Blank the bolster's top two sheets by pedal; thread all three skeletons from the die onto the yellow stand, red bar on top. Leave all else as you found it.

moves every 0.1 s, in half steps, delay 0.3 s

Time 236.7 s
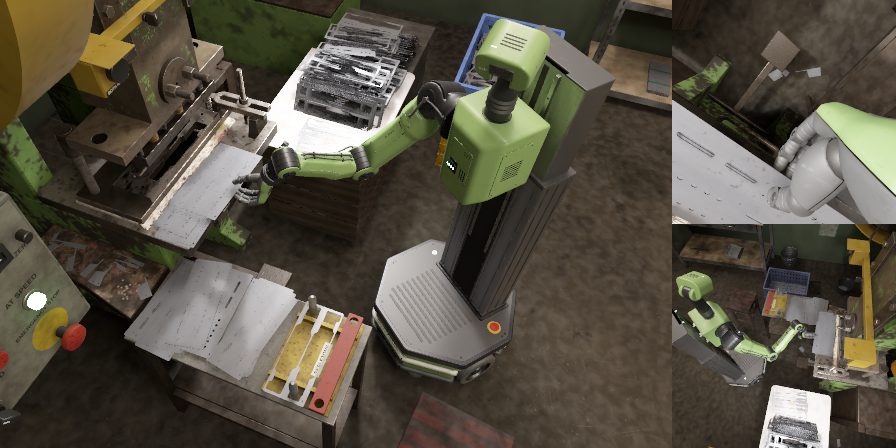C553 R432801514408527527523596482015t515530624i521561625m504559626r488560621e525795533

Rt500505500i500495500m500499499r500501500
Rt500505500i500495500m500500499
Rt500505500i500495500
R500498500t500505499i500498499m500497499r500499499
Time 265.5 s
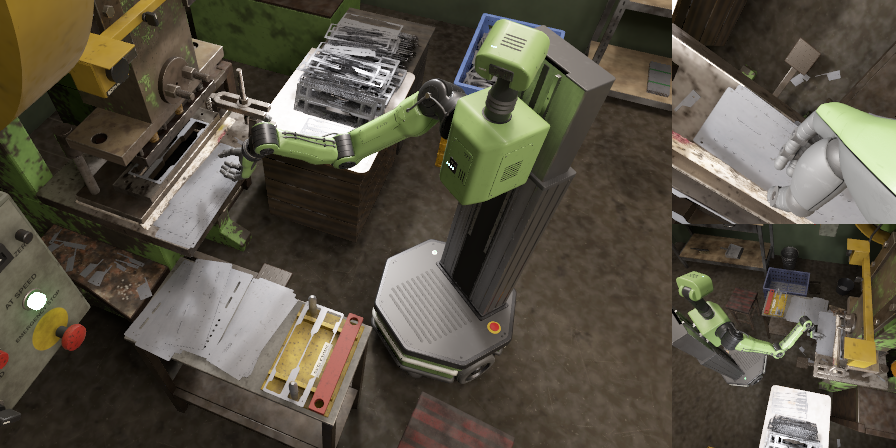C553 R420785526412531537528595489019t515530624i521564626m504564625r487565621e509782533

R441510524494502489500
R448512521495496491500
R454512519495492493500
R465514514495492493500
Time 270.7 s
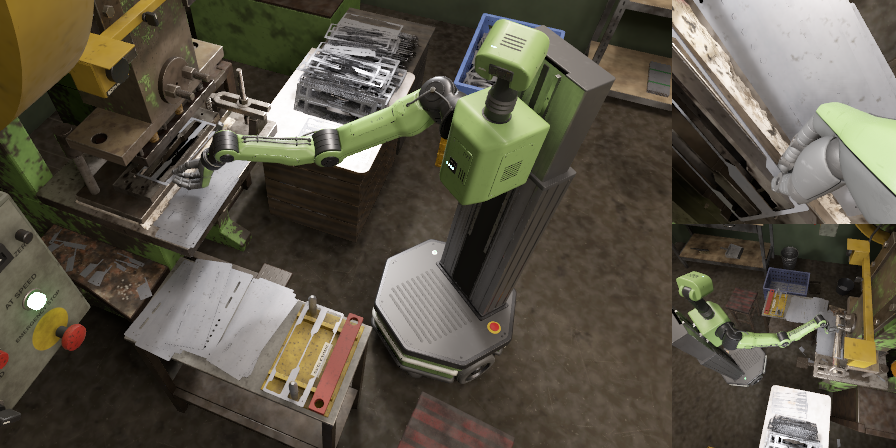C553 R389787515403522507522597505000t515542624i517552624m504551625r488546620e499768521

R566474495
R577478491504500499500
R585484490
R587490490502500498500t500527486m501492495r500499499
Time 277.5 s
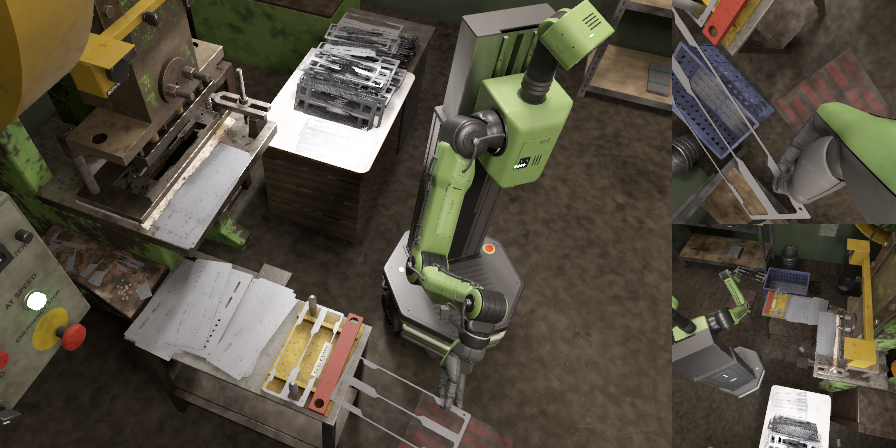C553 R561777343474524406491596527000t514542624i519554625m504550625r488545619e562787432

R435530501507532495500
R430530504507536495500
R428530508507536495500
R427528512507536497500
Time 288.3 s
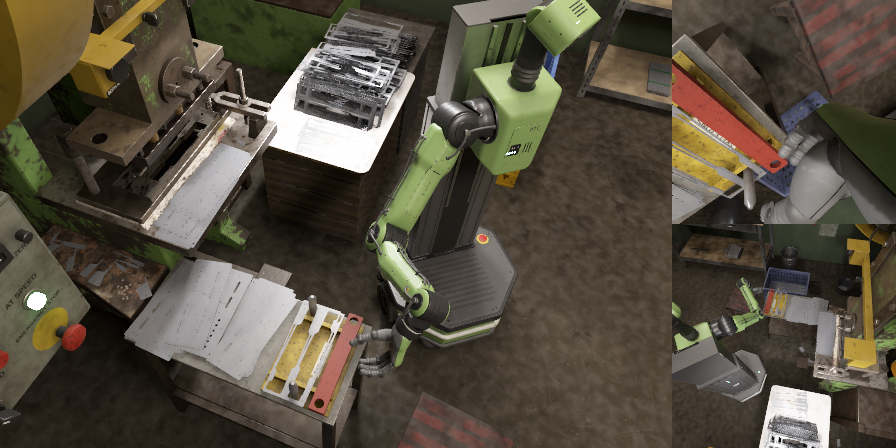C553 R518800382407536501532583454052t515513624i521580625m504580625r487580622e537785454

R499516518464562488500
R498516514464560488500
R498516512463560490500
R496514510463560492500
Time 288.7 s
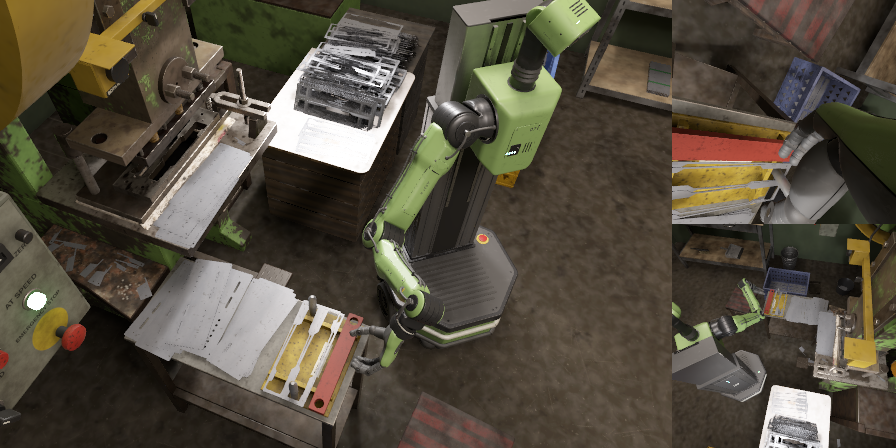C553 R517805388419550530511565424052t515513624i521580625m504580625r487580622e535785456

R496514510463560492500
R497514508461560493500
R495512505461560493500
R494510501460558495500
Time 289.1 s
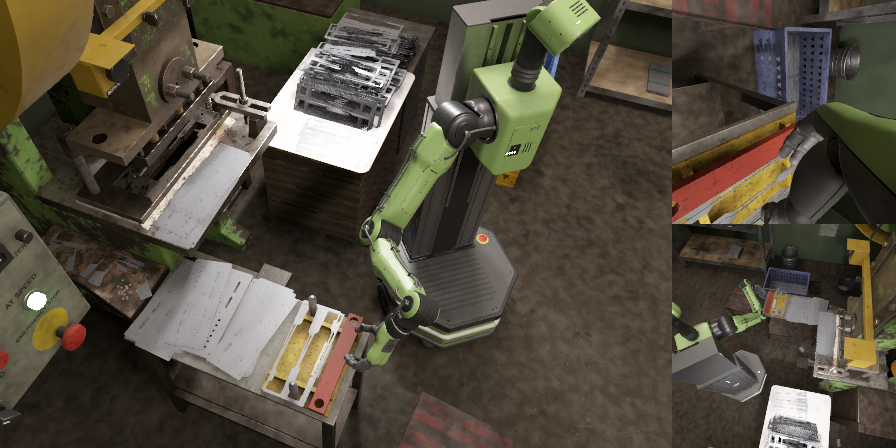C553 R517808390438564546482545412052t515513624i521580625m504580625r487580622e534784457

R492510501460558495500
R490508500460558497500
R488506500460560497500
R486506500460558499500
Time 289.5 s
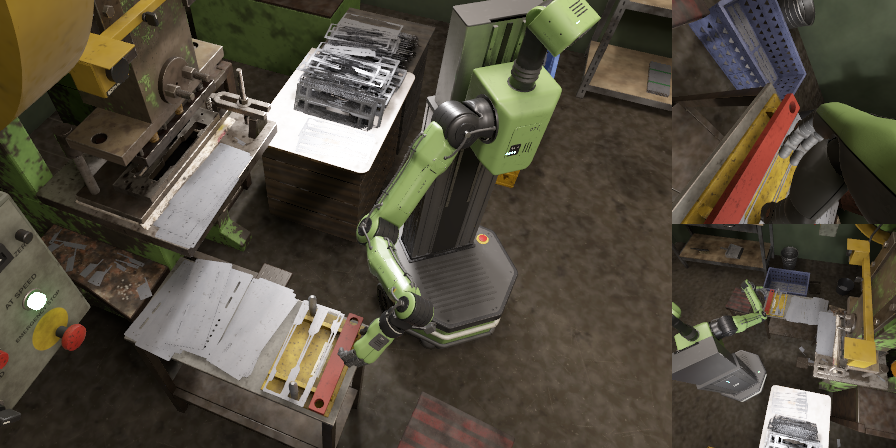C553 R517812391462580547445521419052t515513624i521580625m504580625r487580622e532784458

R484504499458558499500
R482502499457558501500
R480502499457558501500
R478502498457558503500
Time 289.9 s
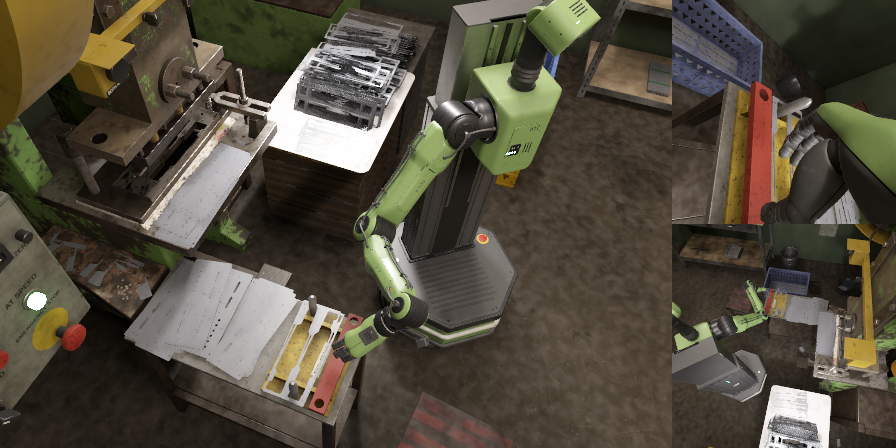C553 R515814391482593533415502447052t515513624i521580625m504580625r487580622e530783459

R478500500457558503500
R475502502459556503500
R475506502463552504500
R481518503473542502500
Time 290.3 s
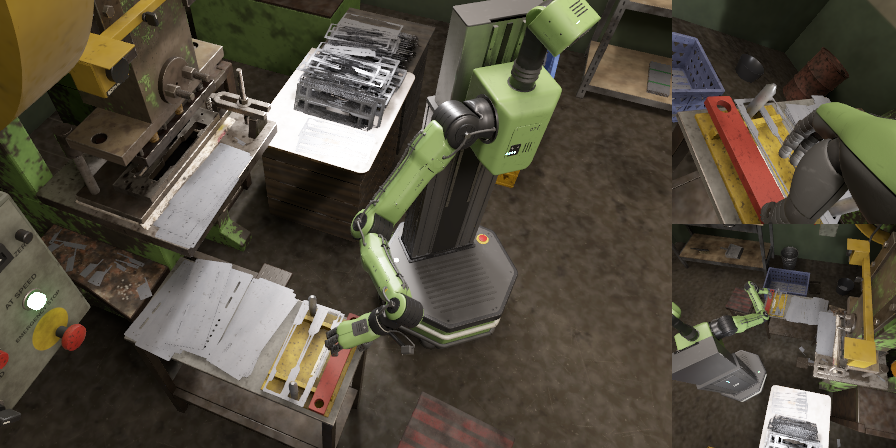C553 R512815389490599508401491489052t515513624i521580625m504580625r487580622e528782461

R487532502486530498500
R494542499497518495500
R500540500503508494500
R502526500503504496500
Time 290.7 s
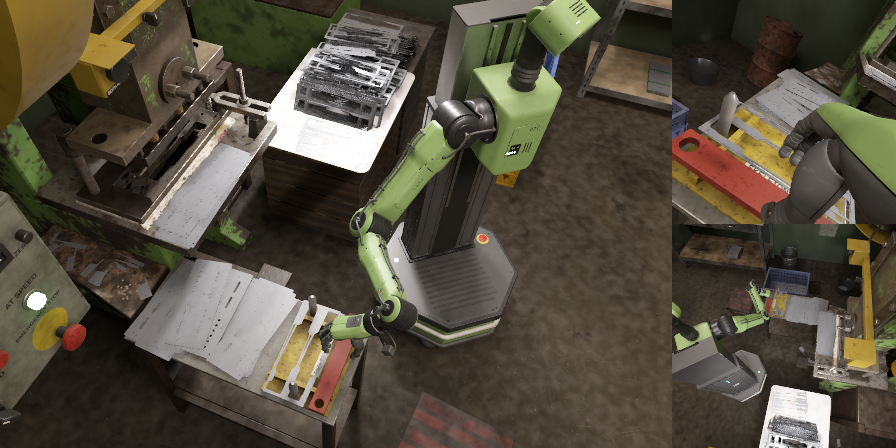C553 R507817389486598486405491529052t515513624i521580625m504580625r487580622e528782461

hold
hold
hold
hold
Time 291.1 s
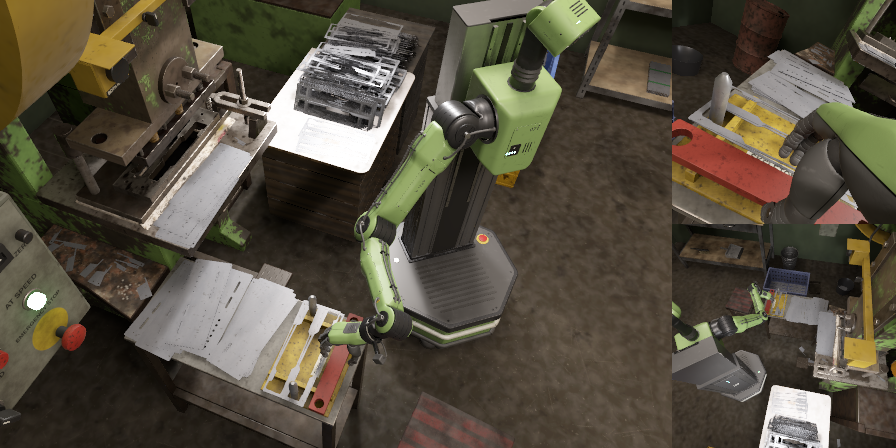C553 R506824389489598486408495538052t515513624i521580625m504580625r487580622e531784460

R500512500
R498524500500500498500
R500530500
R500526500500500498500
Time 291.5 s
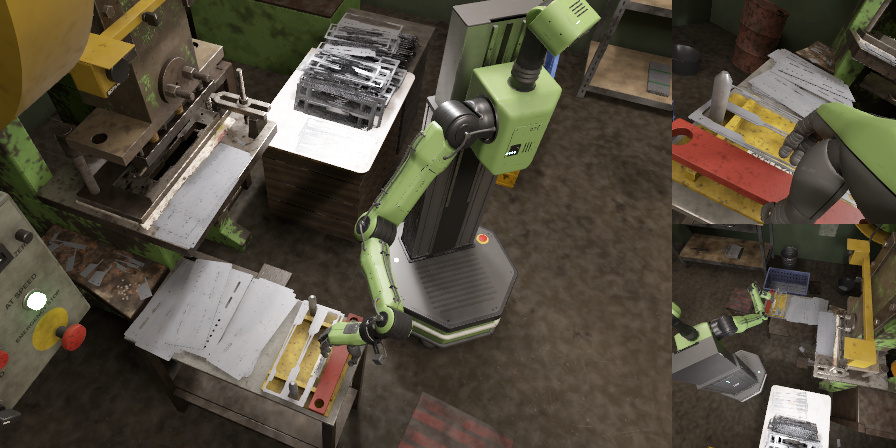C553 R506825389489598486408495538052t515513624i521580625m504580625r487580622e531784460

R500516502
R500506500
Rm500501501r500501500
hold
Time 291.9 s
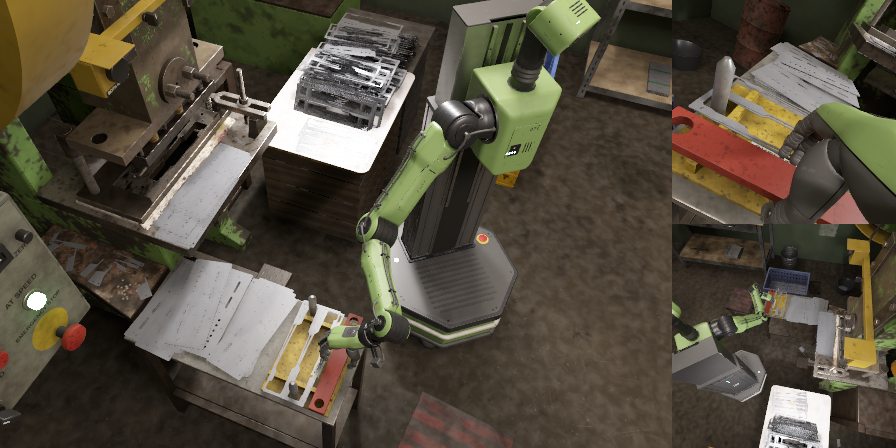C553 R506830389491599486407496538052t515513624i521580625m504580625r487580622e532785460

Rr500502500
Rt500505500i500495500m500496501r500495500
hold
Rt500505500i500495500m500495500r500495500
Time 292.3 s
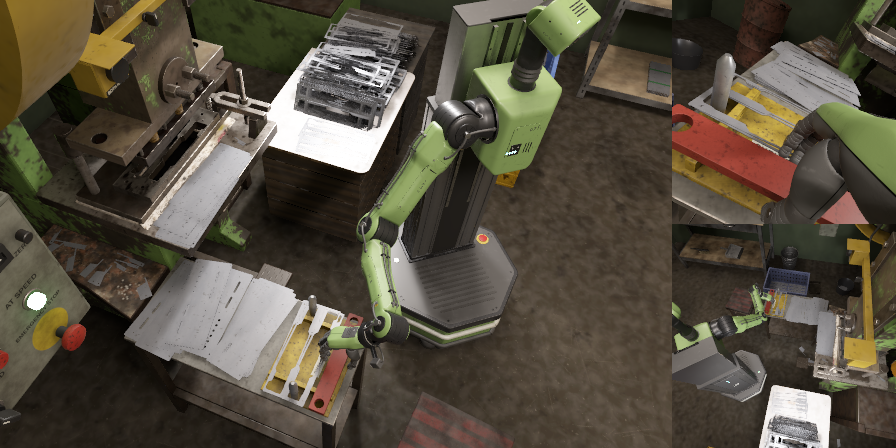C553 R506830389491599486407496538052t515513624i521580625m504579625r487580622e532785460

Rt500504500i500495500m500495500r500495500
Rt500504500m499500500r500495500
Rt500504500i500495500m500501500r500495500
Rt500507499i500497499m500498499r500499500
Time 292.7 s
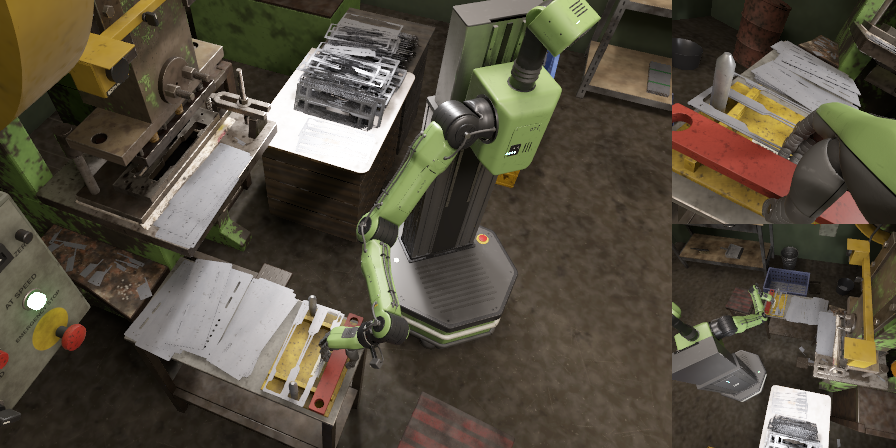C553 R506831389491599486408496538043t515518624i521576625m504575625r487575622e532785460

R502496500t501519496i500491498m500493498r500497499
R502488500t502530491i500485496m500490497r500495499
R500472500500500502500t502531491i499484496
R500458498499500504500t502531490i499482495m501490497r501495499
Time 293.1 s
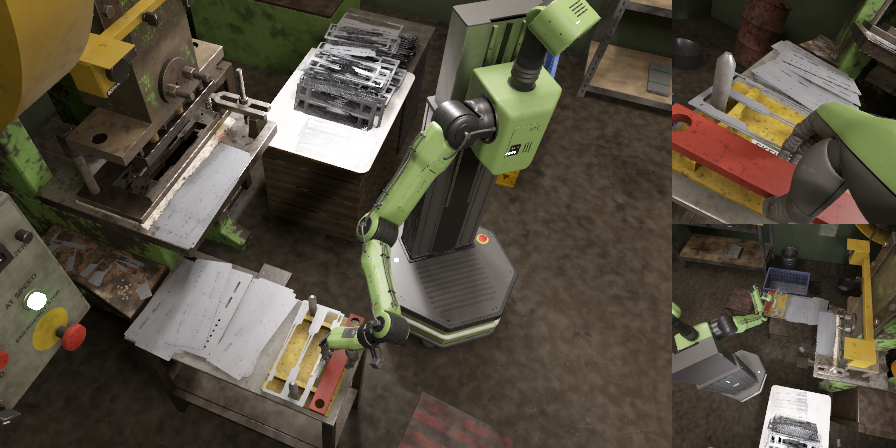C553 R506831389491599486407497538040t515519625i521573625m504574625r487572622e532785460

R501452496501496504500
R501450492502492502500r501495499
R502450486501484504500
R503454480501476504500
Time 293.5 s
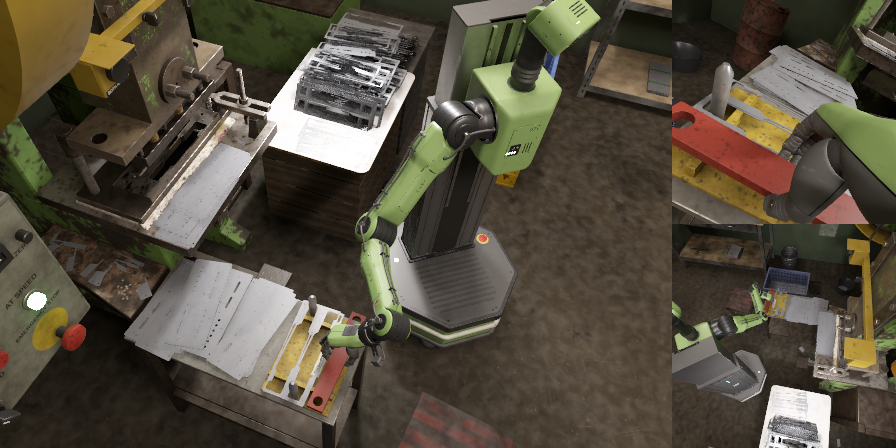C553 R506825389489598486407495537036t516521624i520573625m504572625r487572622e530784460

R504456478501472504500
R504458476501472504500
R505466483501476504500
R504474489499482504500
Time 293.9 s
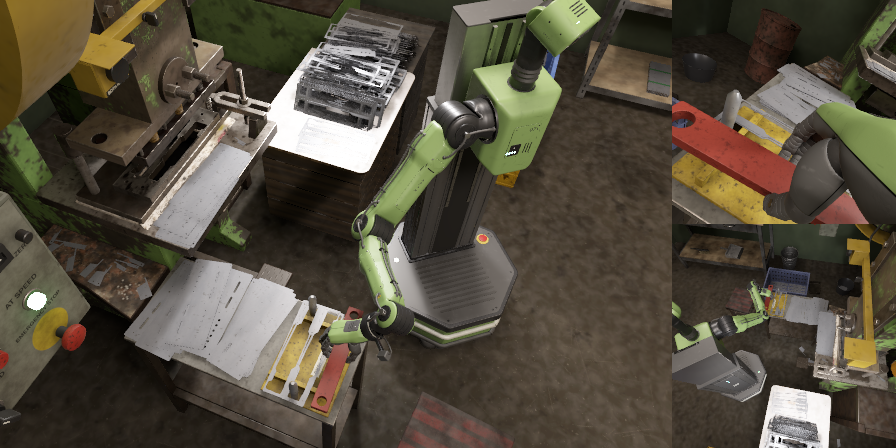C553 R506815386489598486403492524036t516521624i520573625m504572625r487571622e528781459

R501484494
Rt500530491i500482496
R502498500500500500500
hold
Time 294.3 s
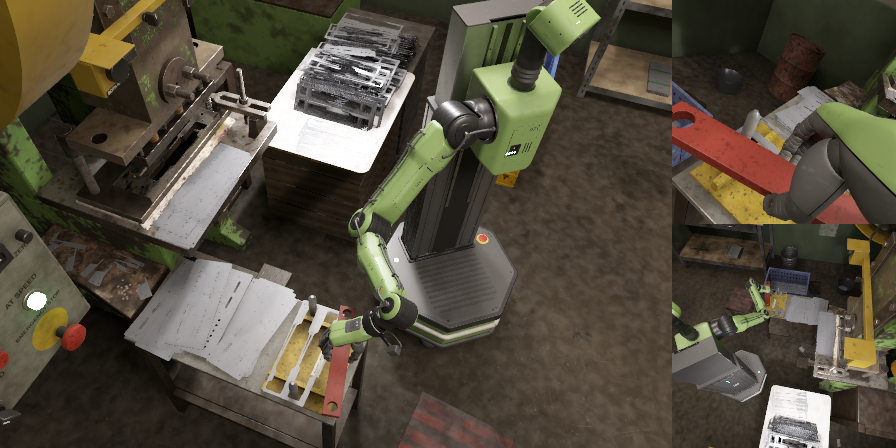C553 R507810382488598485401489509036t516521624i520573625m504572625r487571622e526780460

hold
hold
hold
R502496498
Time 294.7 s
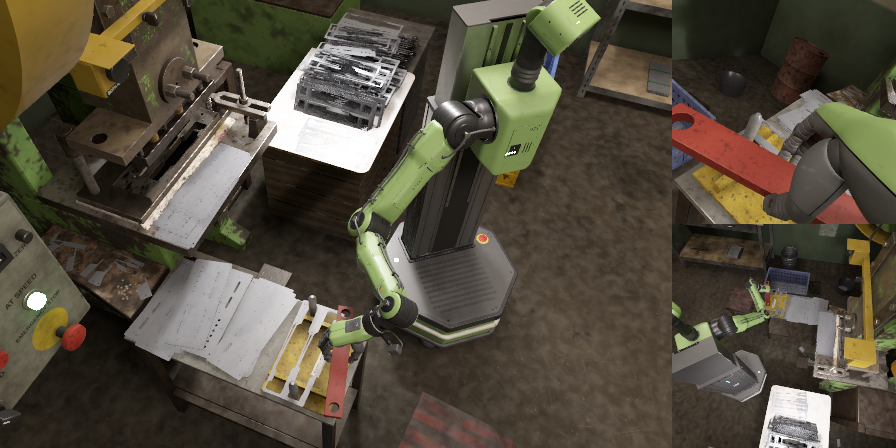C553 R507809382488598485401489508036t516521624i521572625m504572625r488571622e526780460

hold
hold
hold
hold
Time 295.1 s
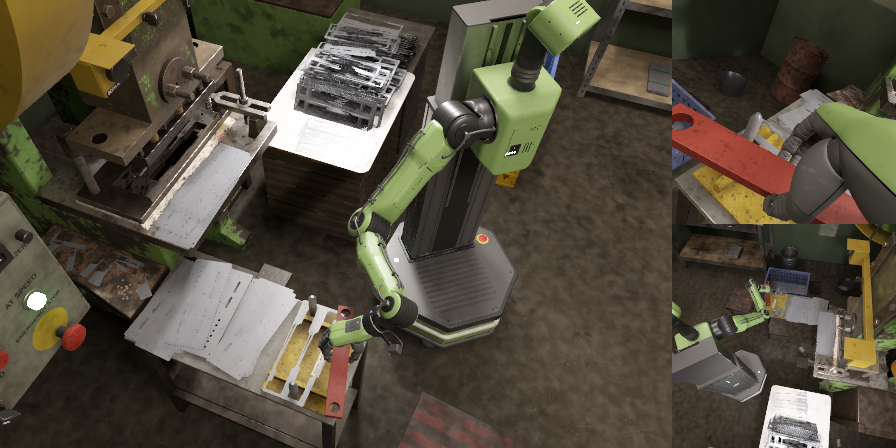C553 R507809382488598485401489508036t516521624i521572625m504572625r488571622e526780459

B499500497
B495500484
Rt500531490m500491498 B489500467
R497496506 B485501456
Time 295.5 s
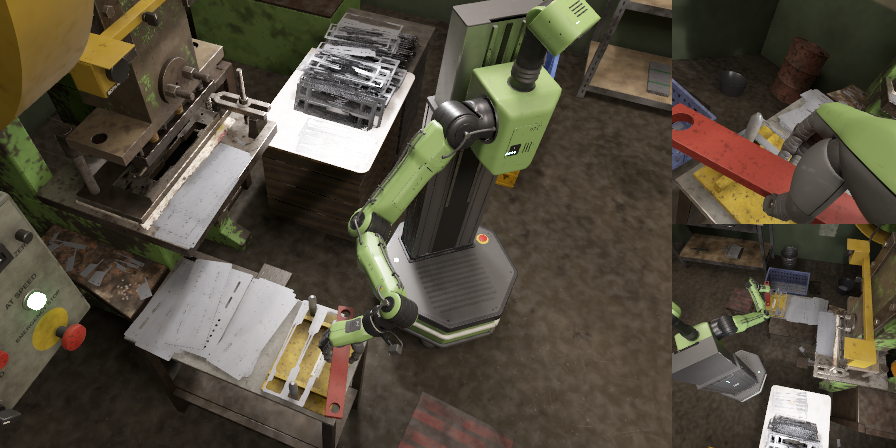C553 R507809382488598485401489508036t516521624i521572625m504572625r488571622e526780460

B484500459
B488500470
B494500486
R503498494
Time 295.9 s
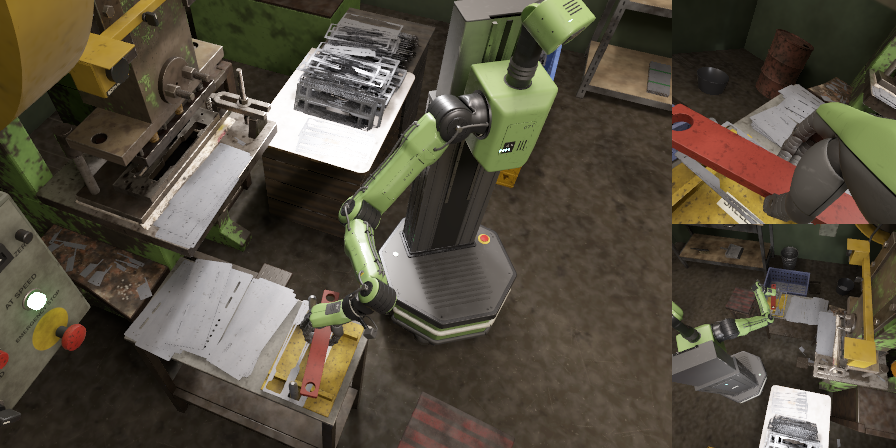C553 R491809398486598486402489518036t515521624i521572625m504572625r488571622e519780473

R503498496
hold
hold
hold
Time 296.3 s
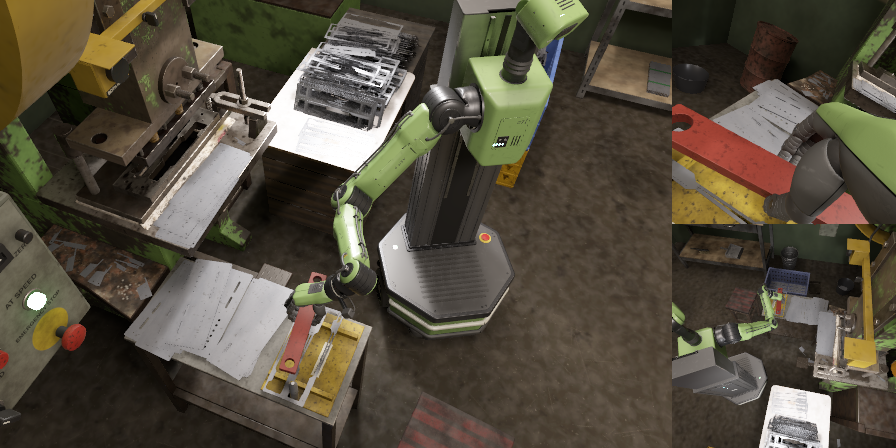C553 R484809407486598487403489523036t515521624i521572625m504572625r488572622e515780481

hold
hold
hold
hold
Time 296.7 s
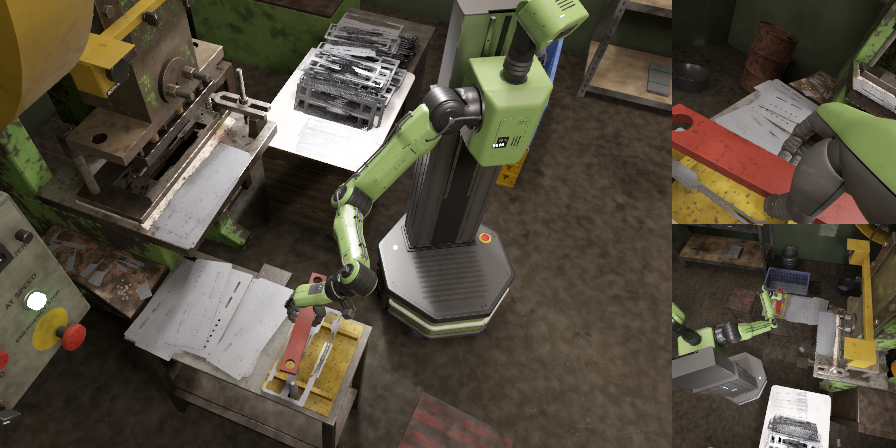C553 R484809408486598487403489523036t515521624i521572625m504572625r488572622e515780481

hold
hold
R501498482498494498500
R500502465497488495500
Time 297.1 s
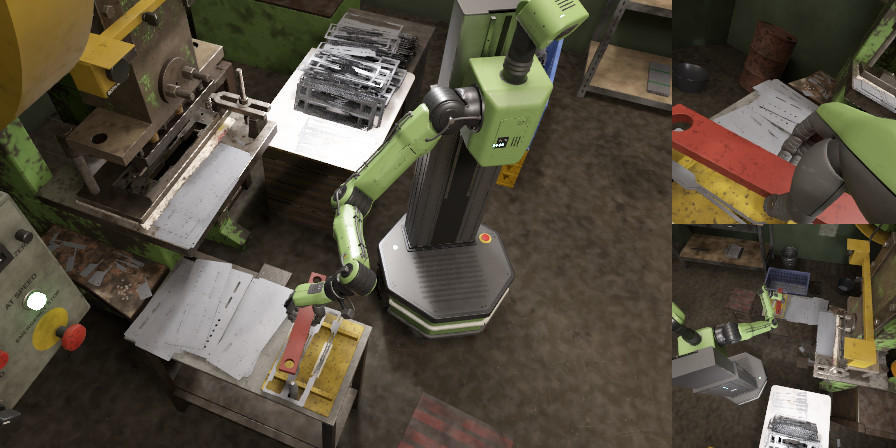C553 R484809408486598487403489524036t515521624i521572625m504572625r488572622e515780481

R501502460497484495500
R502500464496486497500
R502498478496492497500
R501500492
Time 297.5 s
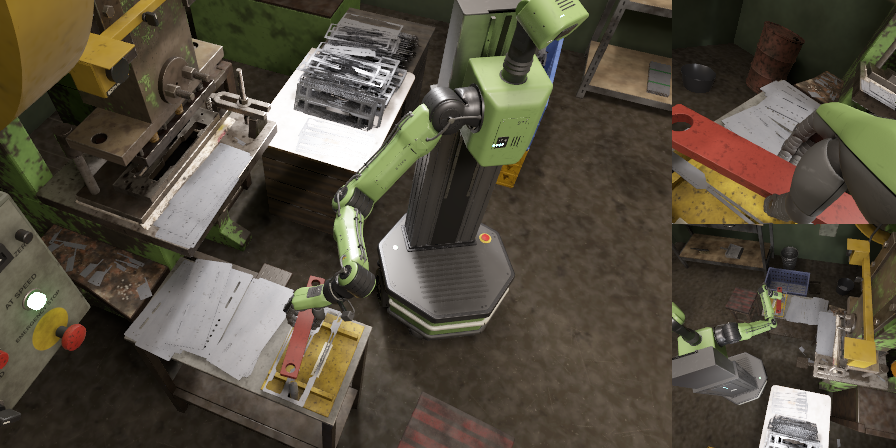C553 R484810403489598485402491518036t515521624i521572625m504572625r488572622e517780479

R502506498
R502514500
R500520500
R500520500500500498500
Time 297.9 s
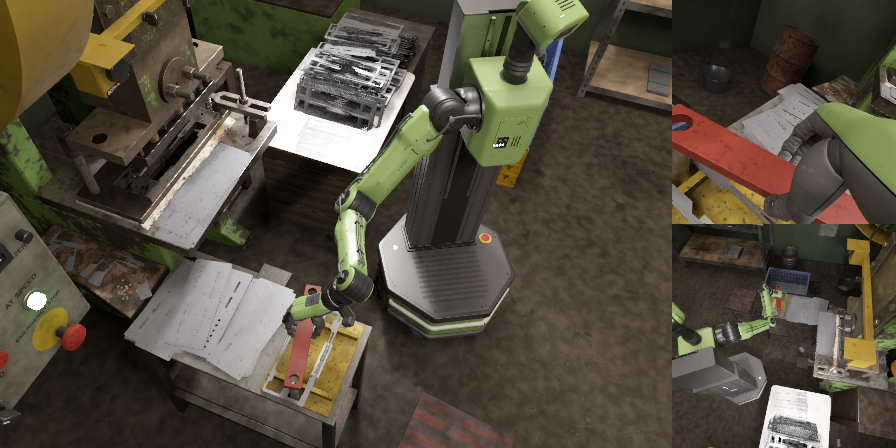C553 R484811399491598483401493513036t515521624i521572625m504572625r488572622e518780477

R502520500
R502524500498500498500
R502532502
R502538502501500496500
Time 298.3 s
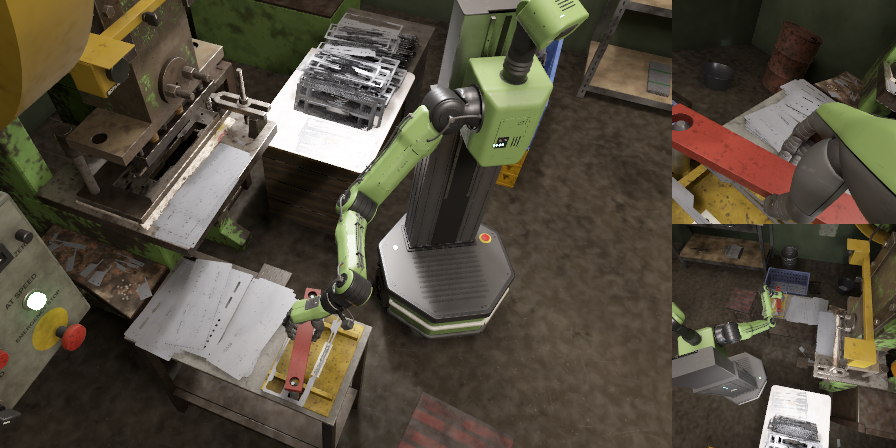C553 R484815399492598483401494513036t515521624i521572625m504572625r488571622e518781478

R502540502501500496500
R504536503
R503540505501500496500
R502532502
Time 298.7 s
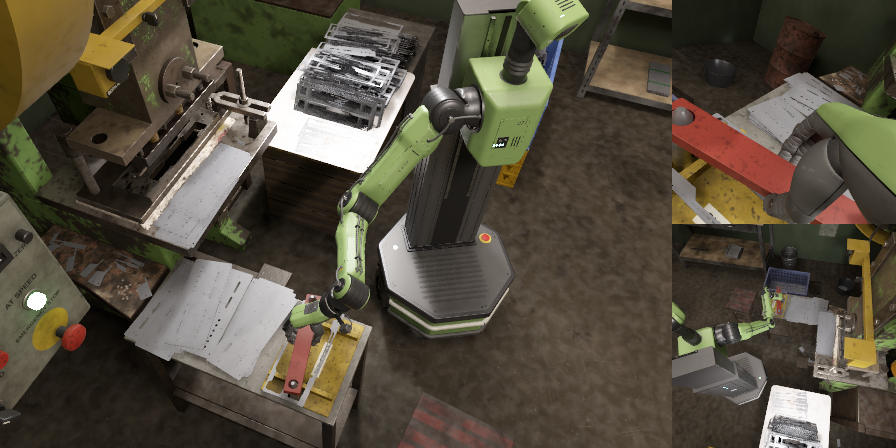C553 R483822399494598482401496513036t516521624i521572625m504572626r488572622e520782478

R503526505
R502516502500500498500
R502510502
R504504501
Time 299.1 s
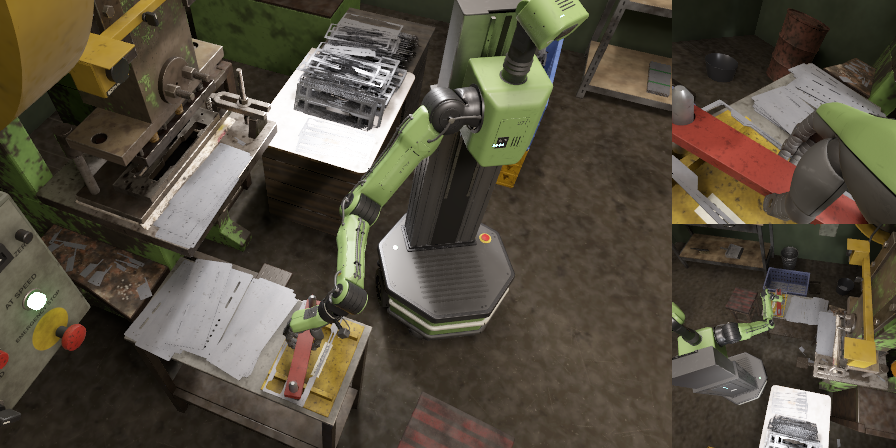C553 R483828399496598482401498513036t516521624i521573625m504572626r488572622e521784479

hold
hold
hold
Rt499520495i500488497m500493498r500497499
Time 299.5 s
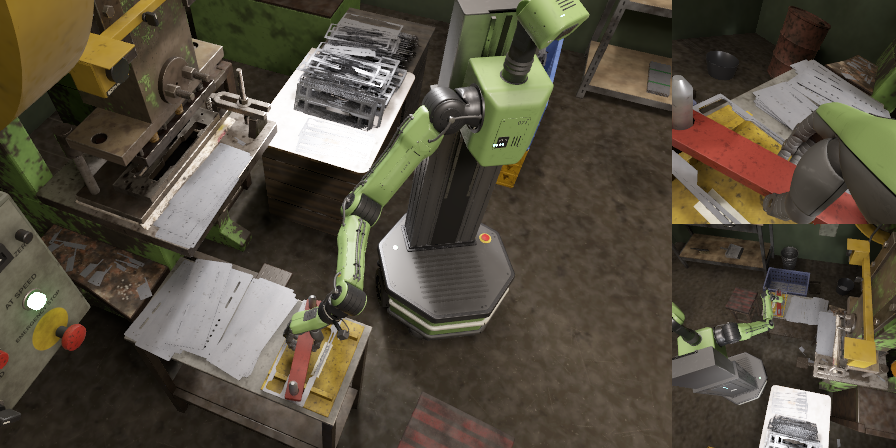C553 R483830399496598481401498513036t516521624i521573625m504572625r488572622e522784479

Rt500505500i500497500m500498500r500499500
Rt500499500i500501500m500501500r500501500
R504500501t500498500i500503500m500503500r500503500
R504486499502500500500t500497500i500504500m500504500r500504500
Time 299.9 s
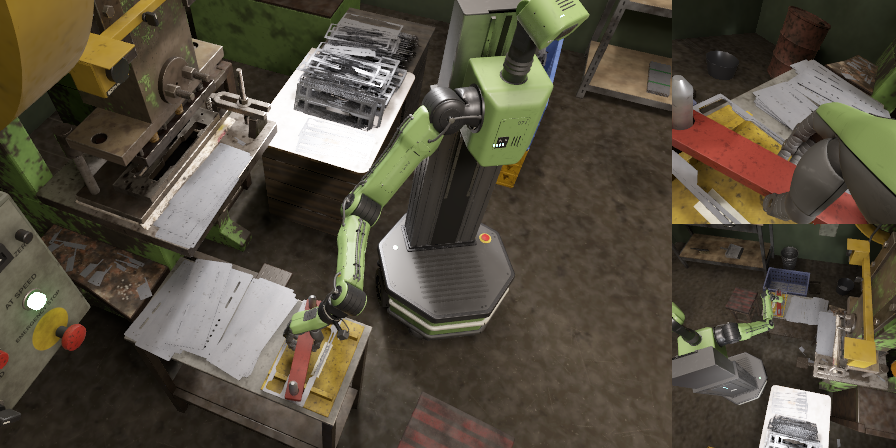C553 R483830399496598481401498513036t516521624i521573625m504572625r488572622e522784479

R502470498502500502500t499495500i500505500m500505500r500505500
R502460498t499491500i500509500m500509500r500509500
R506458501499502504500i500506500m500507500
R513456504499500504500
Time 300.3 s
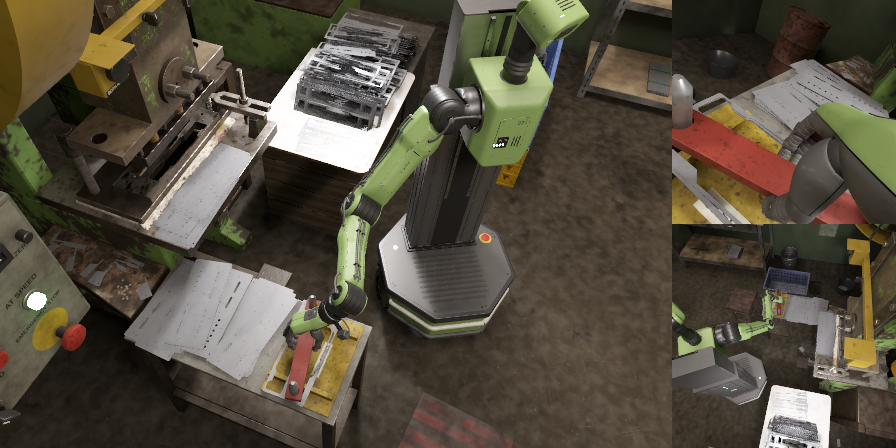C553 R484829399496598482401498513043t516518625i521576626m504576626r488575622e522784478

R521452508499498506500t500499500
R534444514497496508500
R545436522495496507500
R552436527493496507500
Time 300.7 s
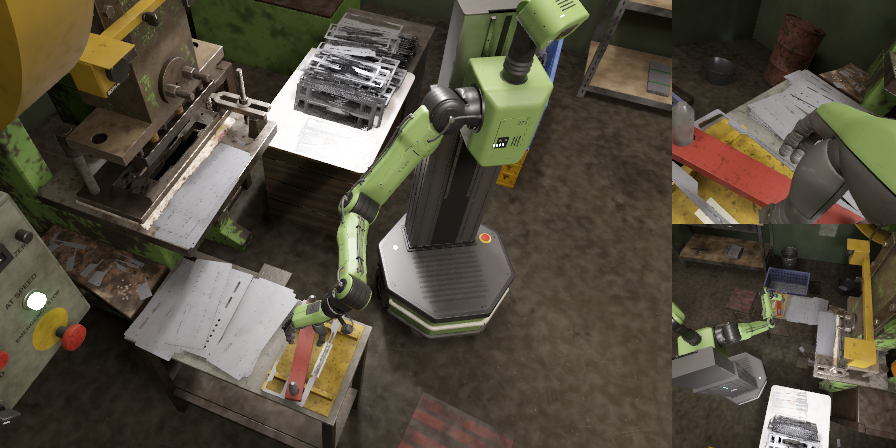C553 R485820399493598482401496513059t515510625i521583626m504584626r488583622e520783479

R551442531493496507500
R544456528495496505500
R533468522497496504500
R518484511
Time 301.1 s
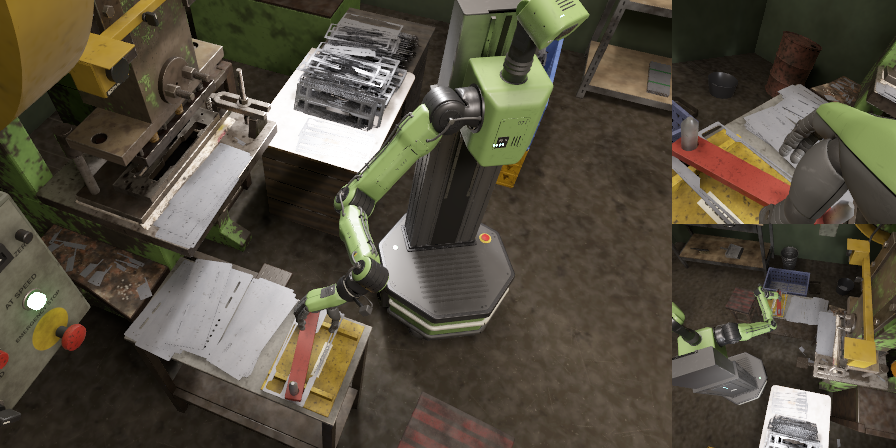C553 R494807403488597477401491511059t515510625i521583626m504584626r488584622e517782483

R506496503
R500500500
hold
hold
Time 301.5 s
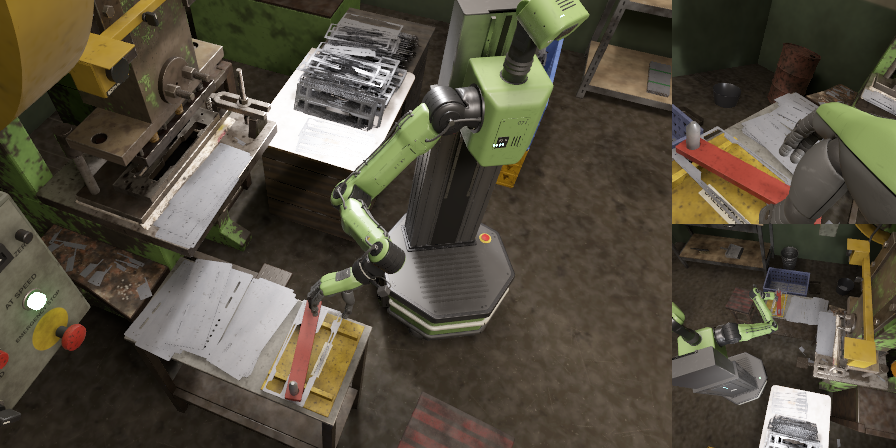C553 R501799408486596474401488508059t515510625i521583626m504584626r488584622e515782486

hold
hold
hold
hold
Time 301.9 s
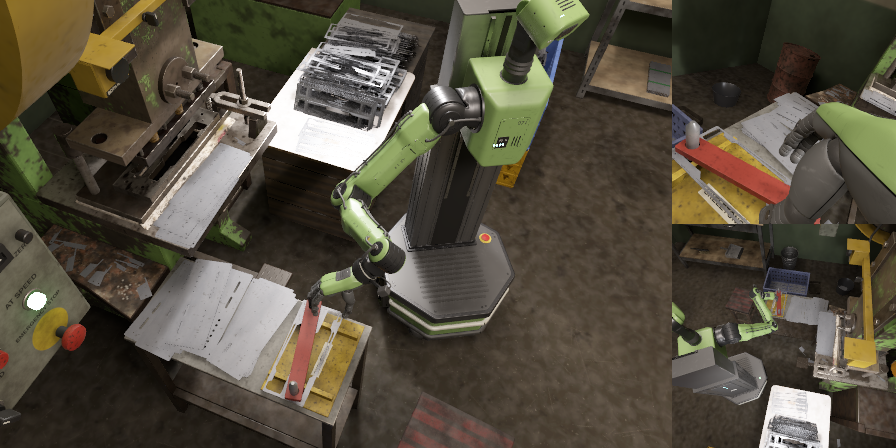C553 R501799408486596475401488508059t515510625i521583626m504584626r488584622e515782486

hold
hold
hold
hold
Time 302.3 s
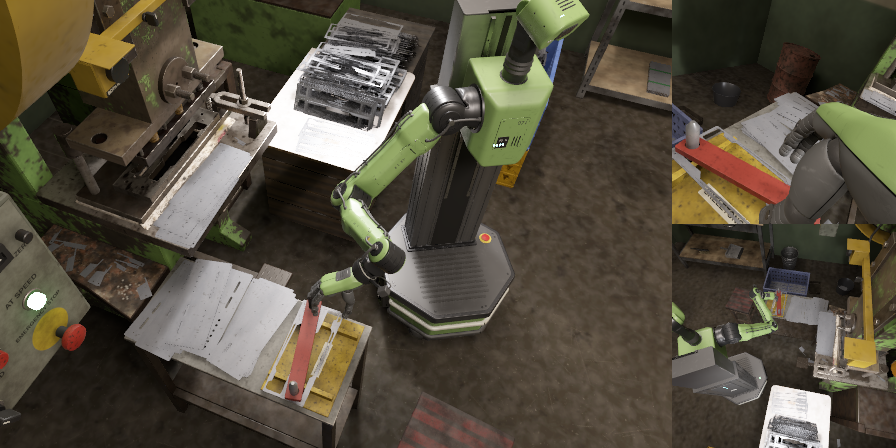C553 R501799408486596475401488508059t515510625i521583626m504584626r488584622e515782486

hold
hold
hold
hold
